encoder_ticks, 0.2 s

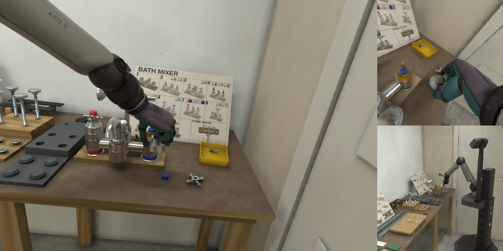R joints -47 30 -57 112 -7 18 72, 557 -68 129, 24 9 -97, 49 -87 4, 27, tips 15 16 124, 15 74 125, 6 44 65, -10 40 58, -21 40 52. Torso joints 604. Base. Camera 35 -284 407, 90 23 -36, 29 -95 12
1518,2387,1397,3324,1968,2253,2865,27,15,16,124,15,74,125,6,44,65,-10,40,58,-21,40,52,604,0,0,2048

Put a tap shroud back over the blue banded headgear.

1570,2345,1474,3214,1958,2336,2791,12,16,32,122,17,58,122,6,44,63,-10,41,56,-21,40,52,604,0,0,2048
